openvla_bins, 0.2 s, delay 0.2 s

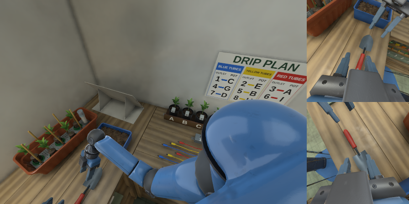R -335 358 662, -35 89 29, -75 -45 49, 46. L -418 433 565, 11 -1 99, 99 9 -11, 44. Base. Camera 847, 0 -73 -68

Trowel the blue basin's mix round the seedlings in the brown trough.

134 116 132 130 152 145 64 136 148 140 133 139 138 119 128 128 128
